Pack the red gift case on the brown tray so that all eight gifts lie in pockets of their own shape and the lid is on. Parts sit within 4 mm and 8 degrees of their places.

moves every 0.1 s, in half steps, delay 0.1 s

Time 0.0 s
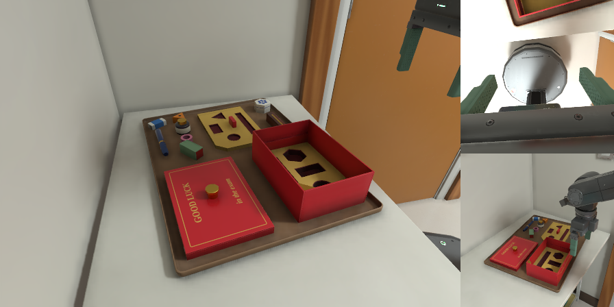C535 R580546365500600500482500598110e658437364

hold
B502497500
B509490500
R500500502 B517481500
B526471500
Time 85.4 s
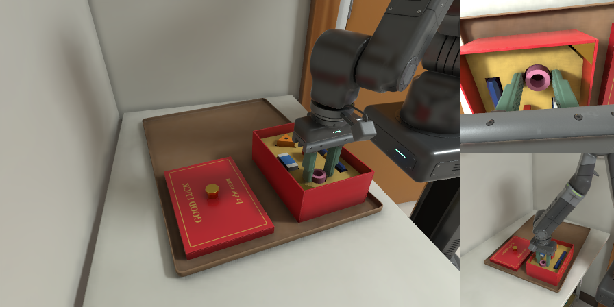C535 R539590357500600500406500467038e582450372

R476446502
R450450499500500500506
R426468499
R410490498
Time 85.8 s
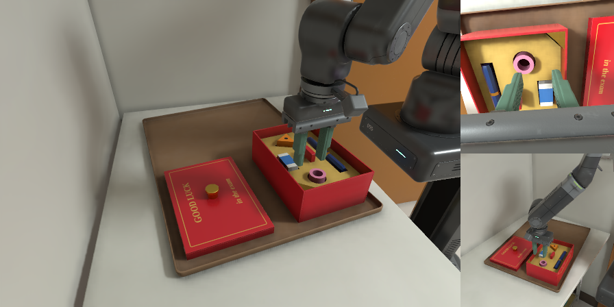C535 R531580357500600500406500467038e584448376

R404512497
R404526497
R406532498
R408534498
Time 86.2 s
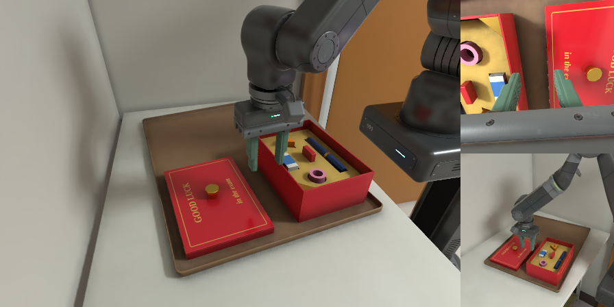C535 R510584356501600500406501467044e571455374

R410534498
R414534498
R432526499
R452518499
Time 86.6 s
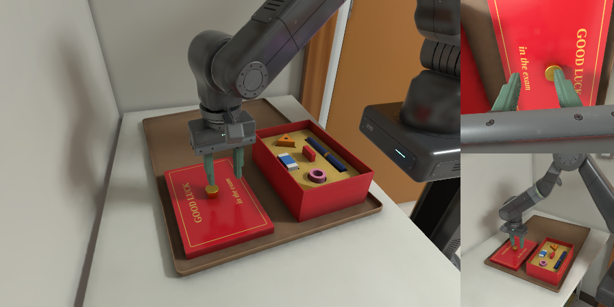C535 R491592356501600500406501467044e556467371

R478506501
R494500502
hold
hold
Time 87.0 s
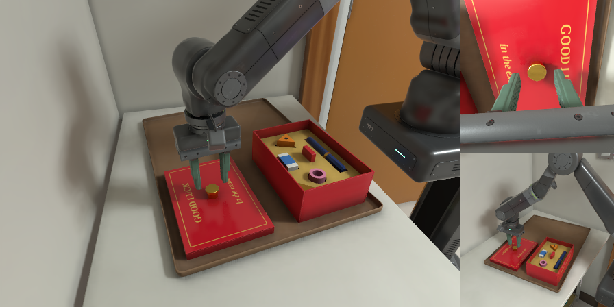C535 R486593356500600500406500467044e552471371

R502516500
R504532502
R504538502
R502530502
R502516502
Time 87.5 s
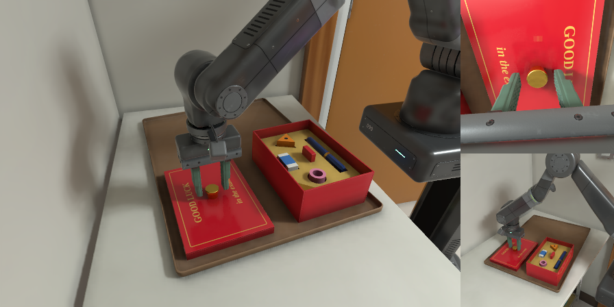C535 R486599356500600500406500467044e550474369

hold
hold
R502498500498500500475
hold
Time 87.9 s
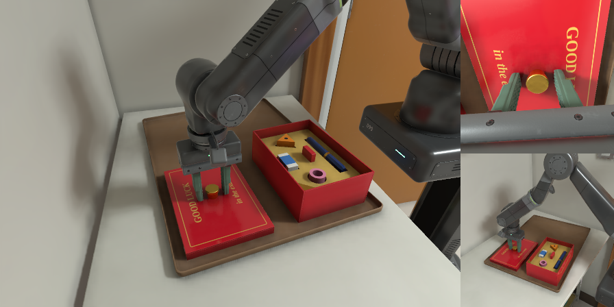C535 R486601356500600500406500467044e549475369

hold
hold
hold
hold
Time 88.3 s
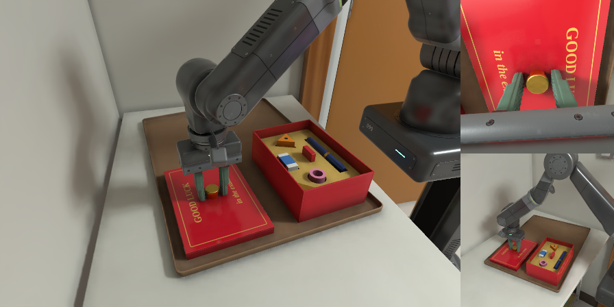C535 R486601356500600500406500467027e549475369

hold
R500498502500500500491
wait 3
R502474502
R504446502
R512420505
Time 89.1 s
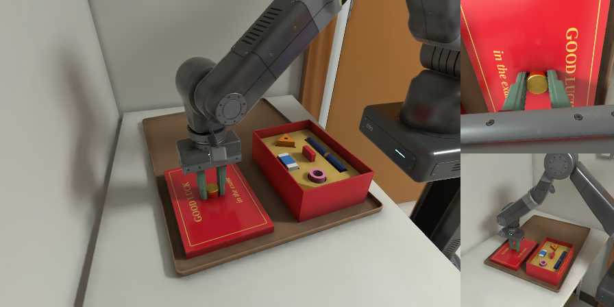C535 R486599356500600500406500467027e550474370

R527406510
R552412521
R574432527
R590460532
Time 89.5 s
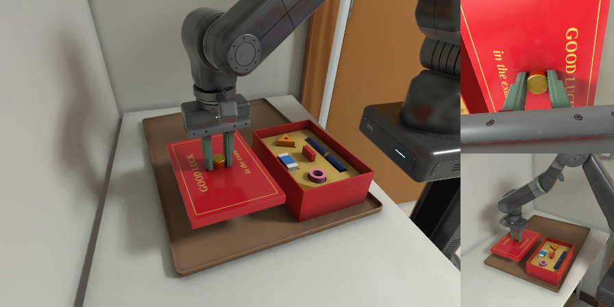C535 R492581358500600499406500467027e561462375

R599480535
R603494537
R603502537
R603504537
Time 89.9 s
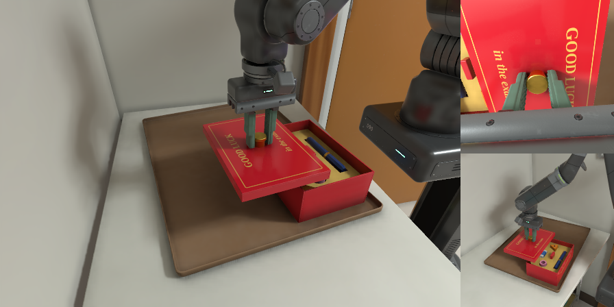C535 R516576366500600499406500467027e579449382

R599504535
R580504529
R557502520
R529500512
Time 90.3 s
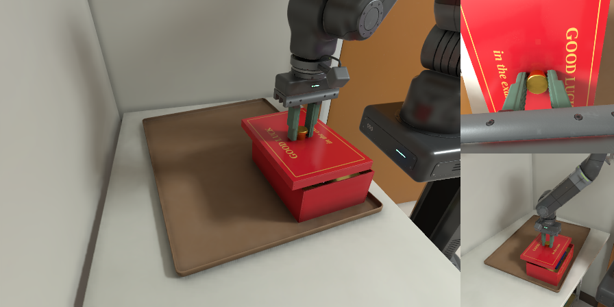C535 R535577373500600499406500467027e589444386

hold
R500498500
hold
hold
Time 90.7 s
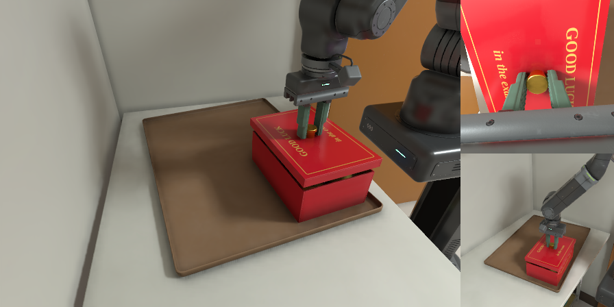C535 R537577374500600500406500467027e589443386

hold
R502510500
R502518500
R500520500
R502520500
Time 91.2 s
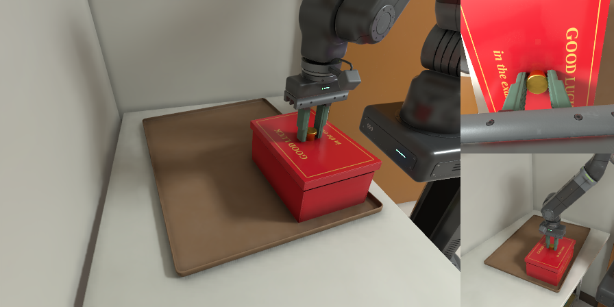C535 R537580374500600500406500467027e587445385

R502522502
R502520502
R500512502
hold
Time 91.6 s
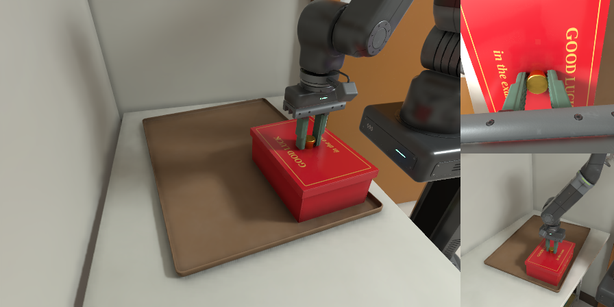C535 R537585374500600500406500467027e583446383

hold
hold
R502500500500500502515
hold
hold
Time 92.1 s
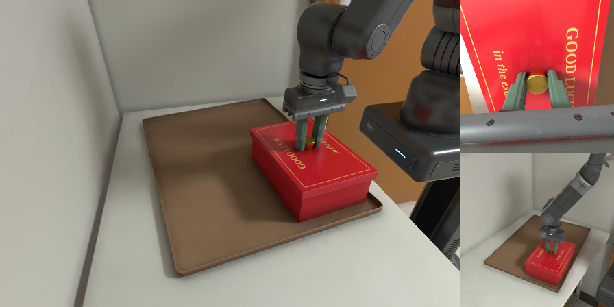C535 R537585374500600500406500467027e583446383

R500500500500500500500
R500496500500500500538
R500480502
R502460502
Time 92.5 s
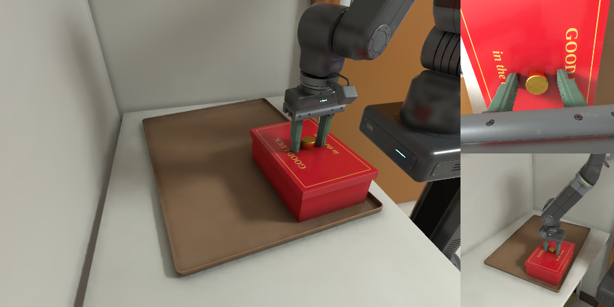C535 R537585373500600500406500467062e583446383

R502438502
R502422500
R502414500
R502416500
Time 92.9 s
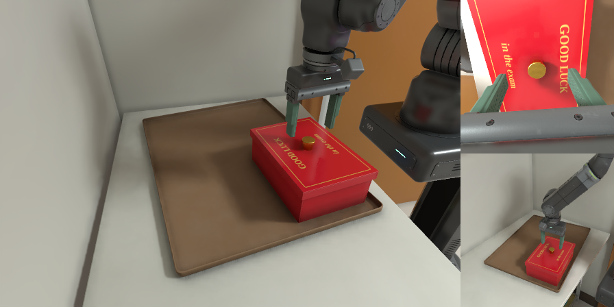C535 R537572374500600500406500467080e593441389

R500434502
R500456502
R500478500
hold
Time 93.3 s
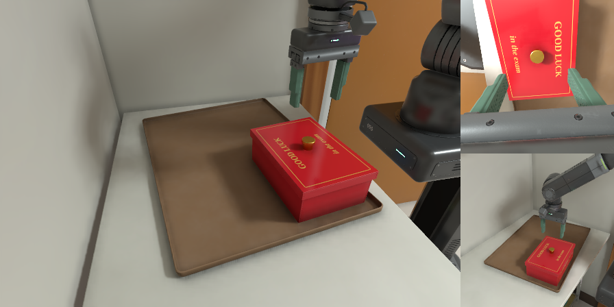C535 R537558374500600500406499467080e604438395

hold
hold
hold
hold
